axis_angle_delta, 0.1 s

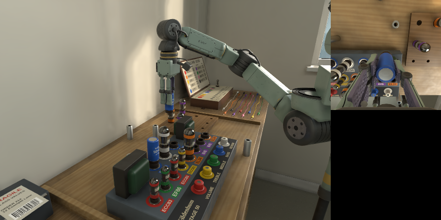R 692 47 218, 0 0 -100, 0 -100 0, 32. Base. Camera 339 727 432, 45 -83 -32, -88 -47 -1

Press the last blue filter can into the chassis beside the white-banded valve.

position: -3.2 4.5 0.5; rotation: 0.70 0.72 0.04 0.4; gripper: 0.0
base: 0.0 0.0 0.0
